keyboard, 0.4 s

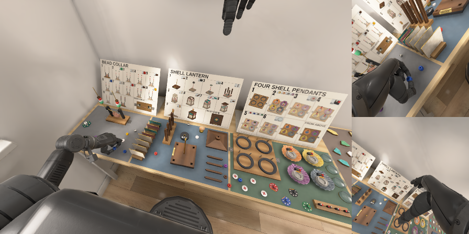R 115 78 348, 0 100 0, 25 0 97, 96, tips 15 -12 123, 21 106 124, 4 106 125, -13 107 122, -28 104 102. L -324 634 314, 0 100 0, -62 0 -79, 3, tips 18 -33 105, 18 -60 108, 7 -44 68, -10 -40 60, -21 -39 54. Base. Head 15 49. Camera 657, 0 76 65, 100 0 0

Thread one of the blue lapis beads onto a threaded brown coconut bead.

L> a20 r88 e4 x3 index 1 1 -1 middle 0 0 -2 little -1 -1 -1
